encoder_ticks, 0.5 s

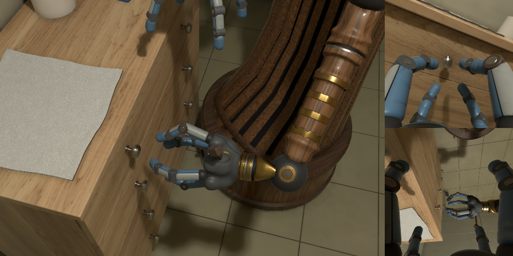R joints 33 -14 -69 125 -11 -107 -54, 399 73 268, 15 15 -98, 11 98 17, 195, tips 0 -110 179, 109 0 179, 0 109 179, -109 0 179. L joints -41 -1 71 55 93 -73 30, 579 228 57, 70 -70 -14, -21 -39 90, 63, tips 0 41 179, 42 0 179, 0 -41 179, -42 0 179. Torso joints 532. Camera 755 694 837, -28 -52 -81, -87 49 -1
2427,1889,1264,3470,1922,830,1439,195,0,-110,179,109,0,179,0,109,179,-109,0,179,1576,2036,2855,2675,3108,1215,2393,63,0,41,179,42,0,179,0,-41,179,-42,0,179,532

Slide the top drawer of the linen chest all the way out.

2426,1888,1264,3470,1921,830,1439,195,0,-110,179,109,0,179,0,109,179,-109,0,179,1660,2147,2877,2610,2967,1195,2368,38,0,31,177,30,0,176,0,-30,176,-30,0,176,532
